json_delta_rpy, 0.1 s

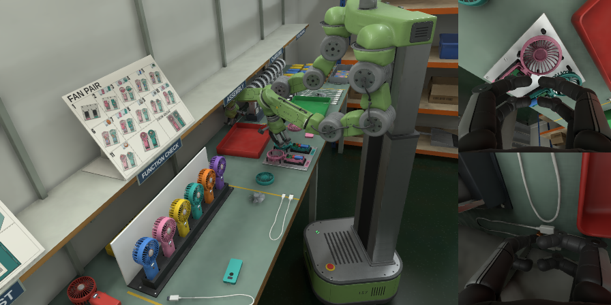R 562 -561 21, -6 -53 -84, 52 71 -48, 0, tips 0 -1 148, 18 11 108, -18 11 108, -18 -11 108. L 345 -93 95, -23 -11 -97, 35 -94 2, 8, tips 18 12 130, 18 -12 130, -18 -12 130, -18 12 130. Base. Camera 555 1301 913, 3 -86 -51, -99 3 -10

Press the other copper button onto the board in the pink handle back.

{"right": {"position": {"x": 2.4, "y": 4.9, "z": 0.0}, "rotation": {"roll": -0.5, "pitch": 0.1, "yaw": 0.0}}, "left": {"grip": 0.07}}
